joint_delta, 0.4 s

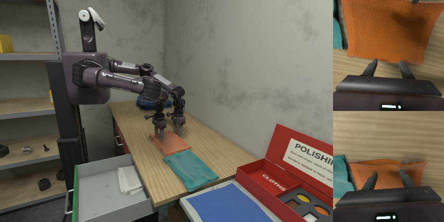R joints 81 16 -106 89 -72 -9 142, 440 -34 890, 0 -1 -100, -36 93 0, 63. L joints 85 -4 -119 47 -65 15 -14, 579 18 890, 0 0 -100, -36 93 0, 62. Torso joints 819. Base. Camera 303 -1054 1441, 17 92 -34, 99 -17 3

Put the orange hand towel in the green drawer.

R492493500482503499509500 L493488490483505508481500 B500500500
